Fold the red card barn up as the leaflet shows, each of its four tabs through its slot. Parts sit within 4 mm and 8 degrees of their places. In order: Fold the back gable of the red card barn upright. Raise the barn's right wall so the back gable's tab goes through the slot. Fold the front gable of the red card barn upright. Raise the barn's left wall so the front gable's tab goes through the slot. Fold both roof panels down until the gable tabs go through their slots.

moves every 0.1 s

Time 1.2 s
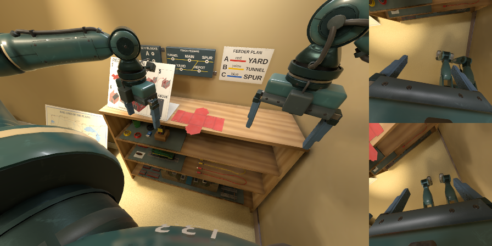C540 R553557308500600501582501442110e600513251 L466570338500600499582500442110e396518311

hold
B501501500
B502505500
B504510500
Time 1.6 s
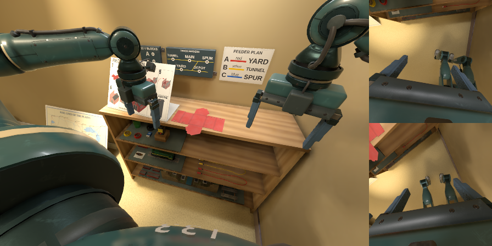C540 R553557308500600501582501442110e600513251 L466570338499600499582500442110e396518311

B506515499
B508519499
B510523499
B511526499
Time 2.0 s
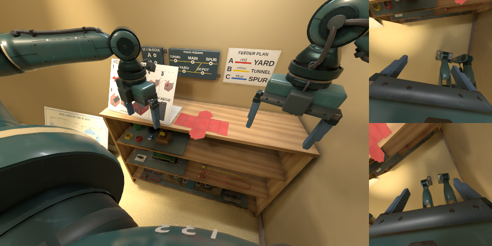C540 R553557308500600501581501442110e600514251 L466570338499600499582500442110e396518311

B512530498
B513532498
B515534498
B515536499
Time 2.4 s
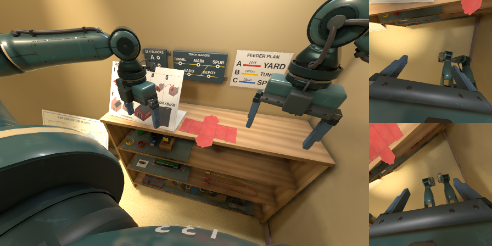C540 R553557308500600501582501442110e600514251 L466570338500600499582500442110e396518311

B515537499
B515537498
B516536498
B515535498
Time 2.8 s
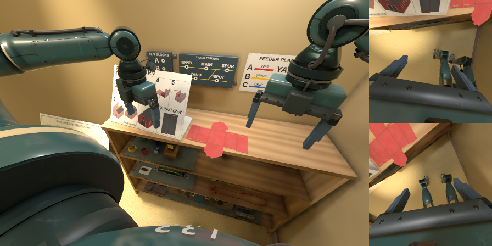C540 R553557308500600501582501442110e600514251 L466570338500600499582500442110e396518311

B514534498
B513531499
B512528499
B510525499
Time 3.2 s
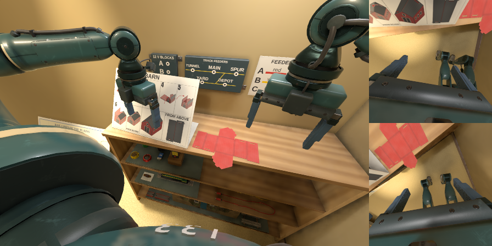C540 R553557308500600500581500442110e600513251 L466570337500600499582500442110e396518310

B509521499
B507517499
B505512499
B503508500
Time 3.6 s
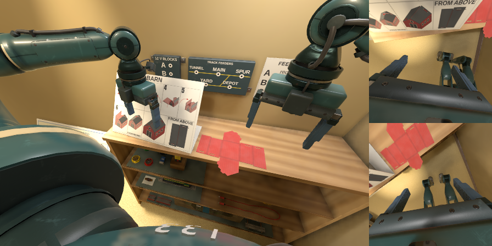C540 R553557308500600500581500442110e600513251 L466570337500600499582500442110e396518310

hold
hold
hold
hold
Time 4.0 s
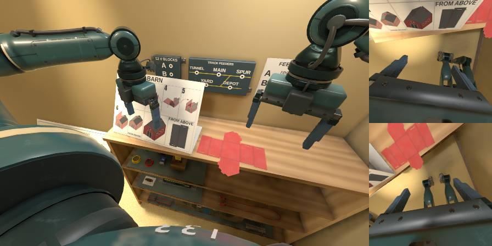C540 R553557308500600501582501442110e600513251 L466570338500600499582500442110e396518311

hold
hold
R500503500e500503500 L500503500e500503500
R500509500e500509500 L500509500e500509500
R500516500e500516500 L500516500e500516500
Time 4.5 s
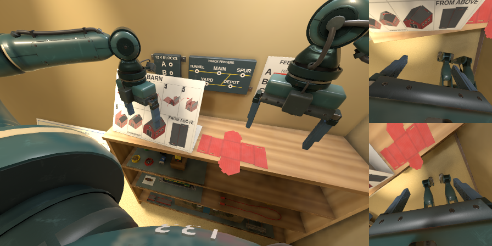C540 R553557308500600501582501442110e600514251 L466571338500600499582500442110e396518311

R500521500e500520500 L500521500e500521500
R500525500e501523500 L500525500e500524501
R500524500e501523500 L500525500e500523501
R500523500e501522500 L500523500e500521500
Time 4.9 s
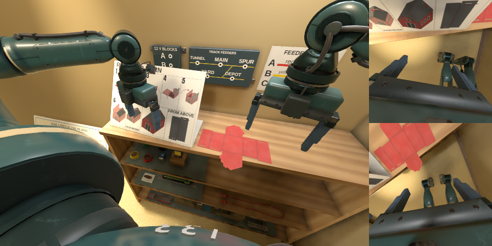C540 R553559308500600500581501442110e601513251 L466572337500600499582500442110e396518311

R500521500e500521500 L500521500e500521500
R500521500e500520500 L500520500e500521500
R500518500e500519500 L500519500e500520500
R500518500e500519500 L500519500e500519500
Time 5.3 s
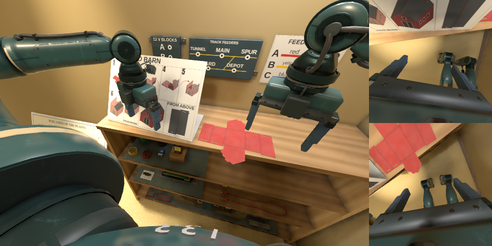C540 R553559308500600501582501442110e601514251 L466572337500600499582500442110e396519311

R500520500e500520500 L500519500e500519500
R500520500e500520500 L500519500e500519500
R500519500e500519500 L500519500e500519500
R500518500e500518500 L500519500e500519500
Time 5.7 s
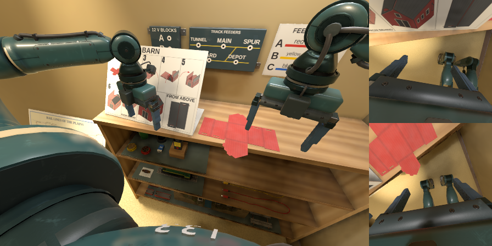C540 R553559308500600501581501442110e601515251 L466572338500600499582500442110e396519311

R500518500e500518500 L500518500e500519500
R500518500e500518500 L500518500e500518500
R500516500e499517500 L500516500e500517499
R500512500e498516500 L500512500e501515499
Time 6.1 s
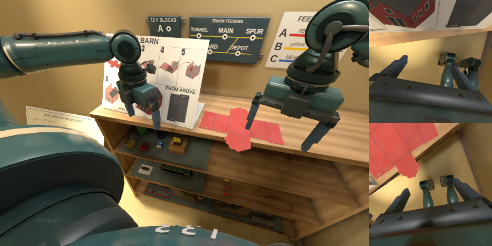C540 R553558308500600501581501442110e601513251 L466571337500600499582500442110e396518311

R500506500 L500506500
hold
hold
hold
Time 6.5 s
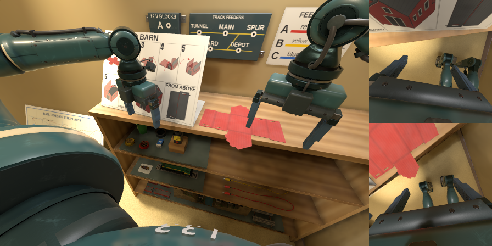C540 R553557308500600501582501442110e600514251 L466570338500600499582500442110e396518311

hold
R500501501501500500491 L509499496495497493500
R500501502502500499482 L519497491490495485500
R500502503502501498500 L528499488485496478500
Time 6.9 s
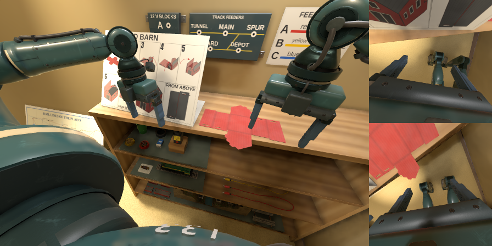C540 R553557309500600502581501442097e600514251 L470570336510599492583487446110e395523311

R500502504503501498486 L536502485482499473500
R500503505503500498500 L539502485480501471500e502550508
R500503504503500498490 L539500486480502471497e503539503
R501503504503500498500 L539498486481502471500e504536502
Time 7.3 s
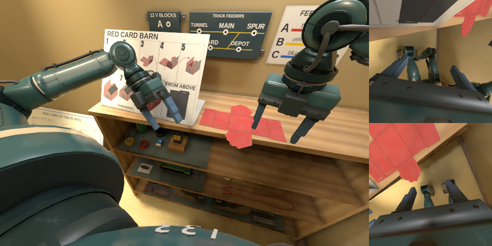C540 R553558311504600507581501441073e600513251 L488570328553576462564435459107e395543314

R501503505504500498490 L539496487483502472500
R501504506504500498500 L537495491486501478500
R501503506504500498500 L534493494490501486500
R501504505504500498491 L533491495493501493500
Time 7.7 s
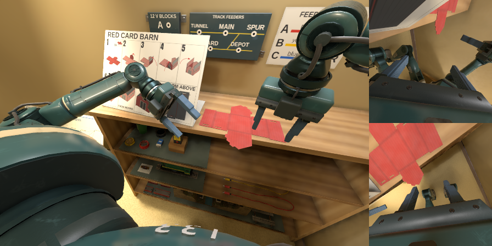C540 R554560313507599513581502441060e600513251 L504567324570549448542413473107e401558317

R502505506505500497500 L530488498497501502500
R502504507505500497490 L527484503501500510497
R502504507505500497500 L523481509506499516500
R503505507506499497490 L521478514509497519500
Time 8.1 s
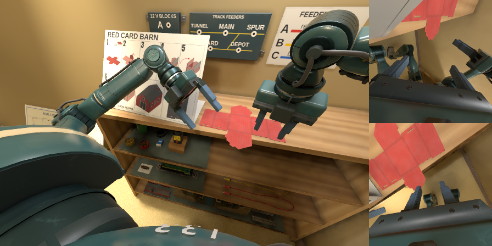C540 R555561316511598519581502442046e600513251 L514561326562560449553420471104e419564329

R505506508507499496500 L520476521511492522500
R506507510509498496491 L523477526513488523500
R507508511510497495500 L532484528515486522500
R509508511510496495490 L541494528515485520497e553458514
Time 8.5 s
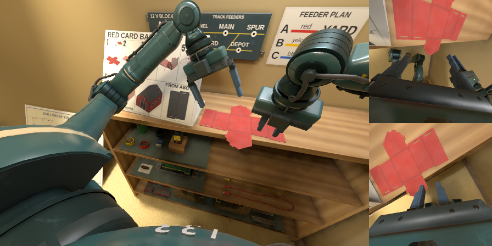C540 R557564320517593532583504444028e601514250 L526552336543585471580449469104e444551341

R509507510510495496500 L544506526513490516500e544460507
R508505509509495497490 L544515526511496512500e545475502
R508505508508494497500 L541523530509500511500e548487497
R509505507508494498491 L536527534508502512500e547491493
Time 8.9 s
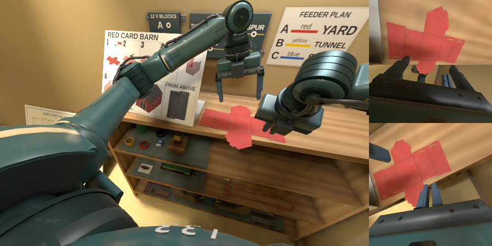C540 R561567324518586547588507453004e605516247 L546559350521597491592477469101e465538342

R509504505507494498500e510505490 L531528536507503512500e548491490
R509502504506493498500 L526527536506502512500
R508502504506493499500 L518527534505501510500
R506503503505494500500 L512526529504499507500
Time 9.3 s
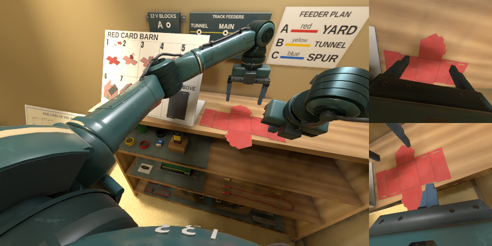C540 R565569326515581557592509463000e609518243 L556571364504600498594496466101e486534336

R505501502504495500500 L506521521503498505500
R503500501502496500500 L502515513501498503500
L501508507
hold
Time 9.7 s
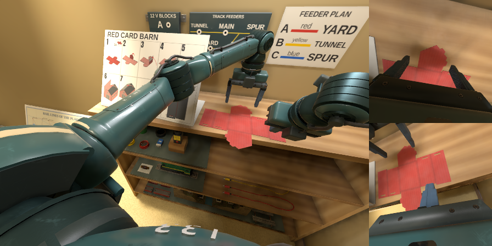C540 R566569327512580559594510467000e611520240 L557576369500600499595500468101e493534332

hold
L500501500
hold
L500501500
L501501500
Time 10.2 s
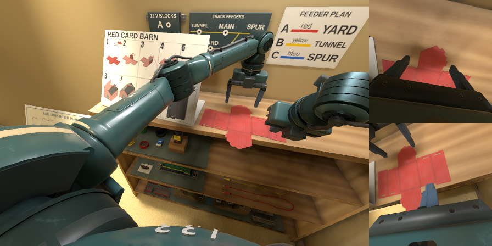C540 R566568327512580559594510467000e611520241 L557576369500600500595500468101e493535333

hold
hold
L500502499500500500497
L504512497
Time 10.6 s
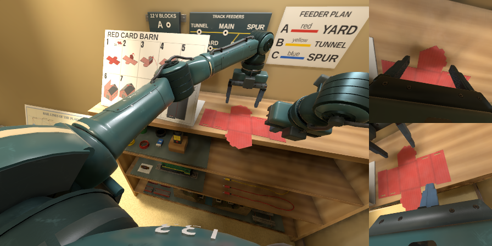C540 R566568327512580559594510467000e611520241 L558576369500600500595500468098e493535333

L507522496501501500496
L506520496
L502512498500500500476
R500500500 L500505500
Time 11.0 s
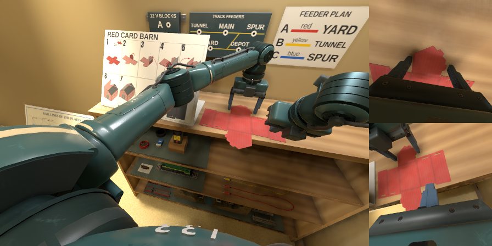C540 R566568327512580559594510467000e611520241 L560583367500600501595500468087e494539333

hold
hold
hold
L501501500504500498500
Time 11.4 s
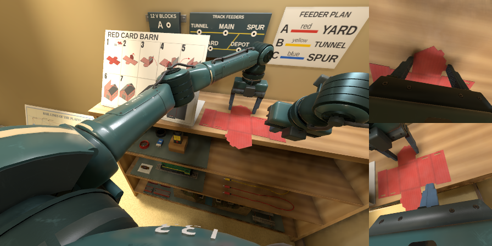C540 R566569327512580559594510467000e611520241 L560583367500600500595500468083e494539333

L501498500510499497500
L504495499519497494500
L507493497525496492500e473500512
L508493494525495493500
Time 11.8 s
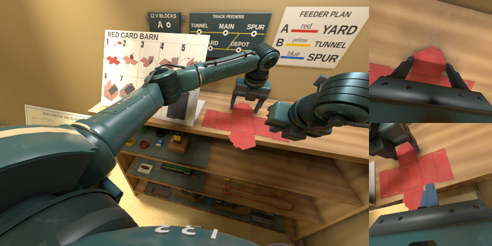C540 R566569327512580559594510467000e611520241 L561581367506598521596500470083e484540337

L508495494522495494512
L505497497513497496500
hold
hold
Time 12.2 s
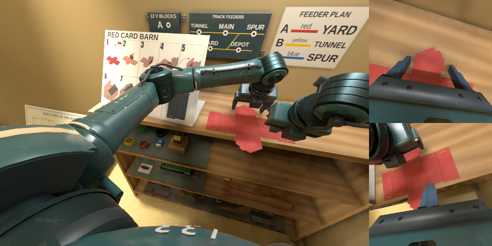C540 R566569327512580559594510467000e611520241 L563579365512588545597499476095e482540338

hold
hold
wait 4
R500500499501501500500 L500500502497517506500
R500500499501503500500 L501500504494534511496
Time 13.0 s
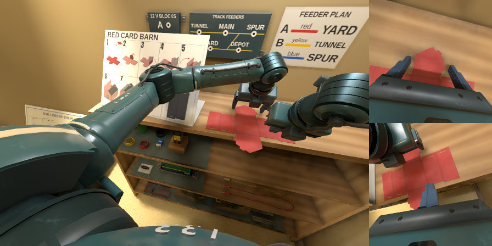C540 R566569327513579560594510467000e611520241 L563579365513590542594502466095e481540338

R498501504502502500500 L500500505492541512500
R495504510504500499500 L500500503492542512500
R492508517504500499500 L501500503492542512500
R489510523504500499500 L501501502492541512497
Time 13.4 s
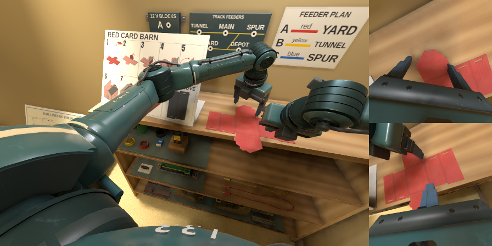C540 R565570329514577562593511466000e609521244 L563579367517596524562509422091e482539338

R487512526505500499500 L500502501492541512500
R488513525505500499500 L499502500492541512500
R491511519504500499500 L500501500494536510500
R494510512504500500500 L500501500495531509500
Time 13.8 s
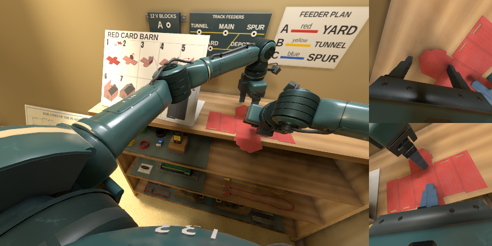C540 R559576341516572567593511466000e604525252 L563580367507600502498502400088e493536333

R495509508503500500500 L500502500496526508500
R498510505 L500505499498515505497
R499509503 L498506497500505502497
R499506501 L498504495500501500500
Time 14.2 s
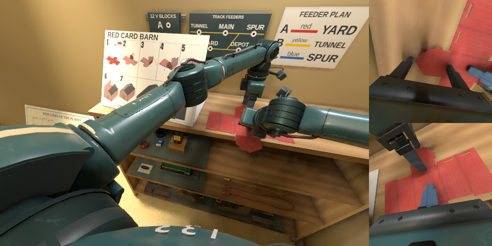C540 R558579344516570569593512466000e602528254 L563582366499600497473497404085e501535328

L498501493
R499504500500499500500 L499499494e492497506
L499495494e495495503
R500505500 L499488494
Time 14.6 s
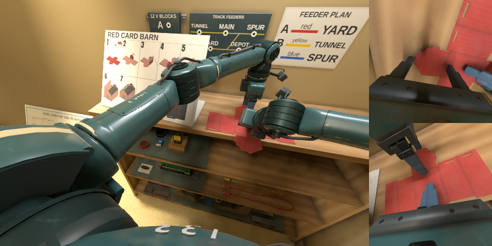C540 R558579344516569570594512467000e602528254 L563581364499600497473497404086e497535330

L498483493
L498481490
L497481487
L496483484
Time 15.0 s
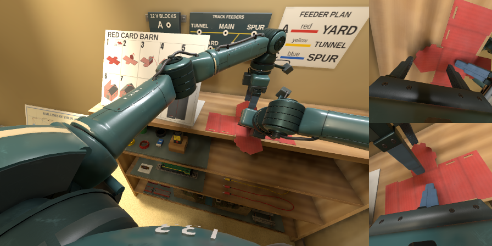C540 R558579344516569571594512467000e602528254 L561573361499600498473498404086e494532332

L496487485499500500485
L498494490501500500500
L499501495502500500474
L500507498
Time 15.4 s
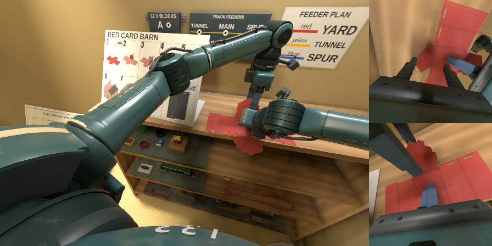C540 R558579344516569571594512467000e602528254 L560569356500600500473500404064e490531334

L500510501500500500477
L500512501
L500513500500500500478
L500511500
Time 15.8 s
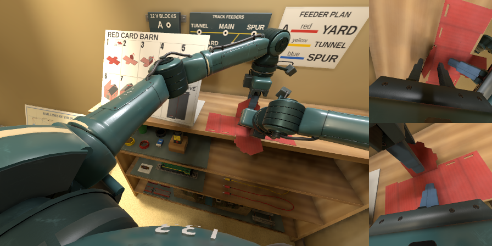C540 R558579344516569571594512467000e602528254 L560574356500600500473500404032e490534335

L500509501500500500468
hold
L500502500
hold
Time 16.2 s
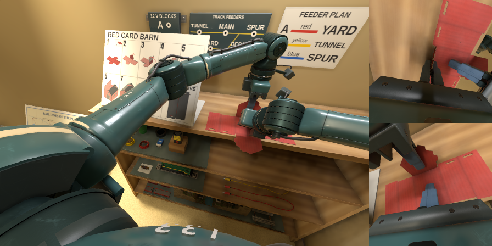C540 R558579344516569571594512467000e603528254 L560576356500600500473500404001e489535335

hold
hold
hold
hold
R502498494 L500502501
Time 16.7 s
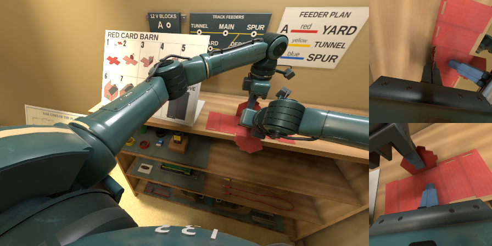C540 R558579344516569571594512467000e603528254 L560576356500600500473500404001e489535335

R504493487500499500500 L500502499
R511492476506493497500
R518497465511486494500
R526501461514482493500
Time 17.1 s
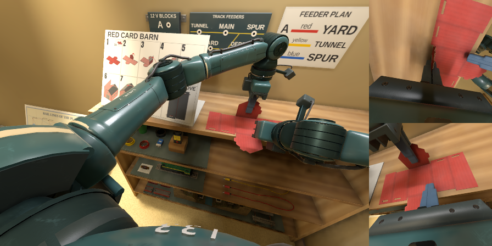C540 R564577331509560579598509482000e612528243 L560576356500600500473500404001e489535335

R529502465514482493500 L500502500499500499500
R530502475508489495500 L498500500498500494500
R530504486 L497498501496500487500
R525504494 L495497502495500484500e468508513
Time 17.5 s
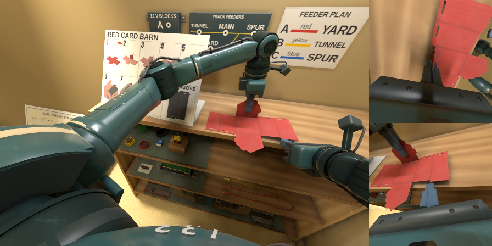C540 R577578321501551586600504496000e623532220 L559574356512599497473500404001e483536337

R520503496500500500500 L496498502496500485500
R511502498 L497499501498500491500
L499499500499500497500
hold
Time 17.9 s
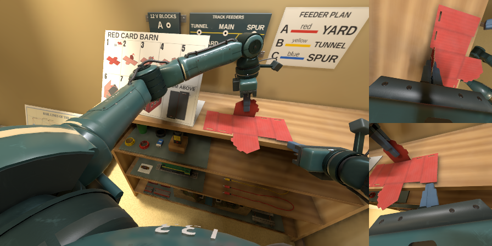C540 R581579321501551586600504496000e624533216 L558574356523597494473500404001e475539340

hold
R500500500 L503502499
L506505498
L506506498500500501500
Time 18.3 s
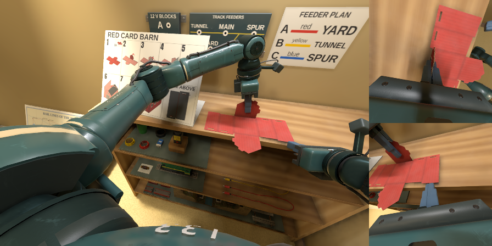C540 R581579321501551586600504496000e624533216 L560576355523597494473500404001e476539340

L504504499500500501510
L502502500500500500507
hold
hold
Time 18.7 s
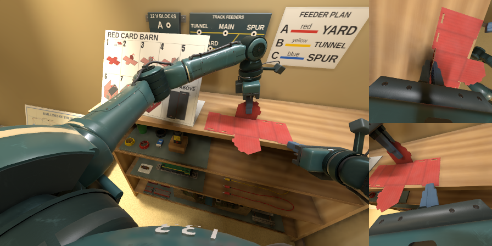C540 R581579321501551586600504496000e624533216 L560576355522597493473500404006e477540339

L500500500501500501500
L497500501502500506500
L494500502503500512500
L493500502504500514500
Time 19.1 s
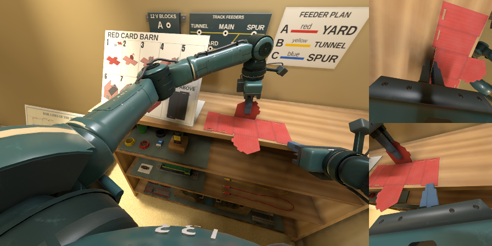C540 R581579321501551586600504496000e624533216 L559576356513599496473500404006e481538338

L493500502504499514500
L495500501503499509500
L498501500501500503495
hold
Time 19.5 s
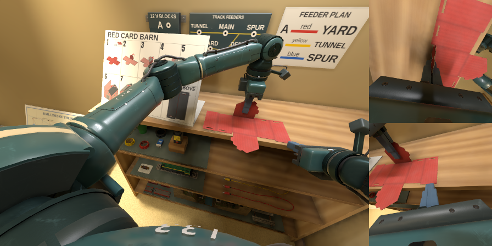C540 R581579321501551586600504496000e624533216 L557576356500600500473500404001e486535336

hold
hold
L500501500500500499500
L499500501498500494500
L498499501497500488500
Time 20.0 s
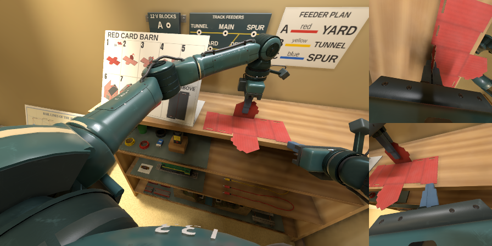C540 R581579321501551586600504496000e624533216 L557576356502600500473500404001e483536337

L496497501496500485500
L495498501496500485500
L496499501497500491500
hold
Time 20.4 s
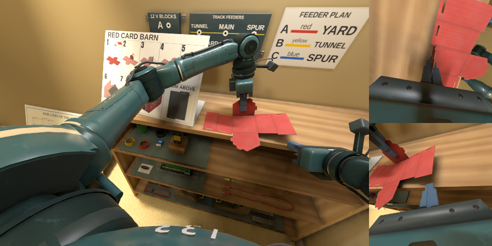C540 R581579321501551586600504496000e624533216 L555575357522597494474500404001e472540341

hold
hold
R502500507 L502501500500500499500
R503500513e497496510 L503501499
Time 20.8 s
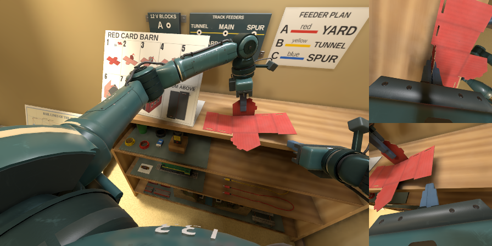C540 R581579323501551586600504496000e624533217 L556574357523597494474500404001e472540341

R503500516e497495511 L503501499
R503500515e496497512 L504501499
R501500509 L505502499501500505500
R499498503 L505504499503500511500
